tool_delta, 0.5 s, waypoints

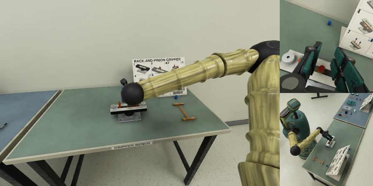R -70 356 531, -19 58 79, 97 0 24, 33. Head -14 32. Camera 488, 0 53 85, 100 0 0

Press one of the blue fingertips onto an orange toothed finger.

R558496574503503498517
